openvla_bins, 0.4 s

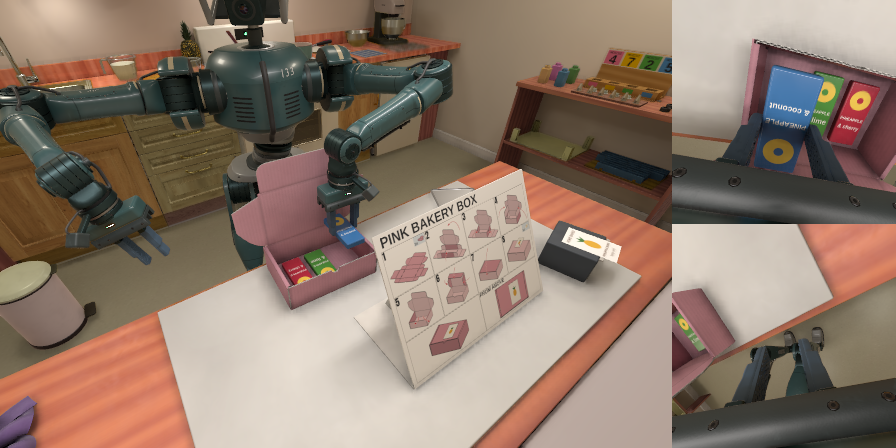R -379 62 674, 36 68 64, -90 43 4, 34. L 17 5 795, 2 80 61, -87 32 -39, 49. Base. Camera 1426, -1 -79 -61

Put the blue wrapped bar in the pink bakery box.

128 128 128 128 128 128 78 128 140 137 128 128 128 110 128 128 128
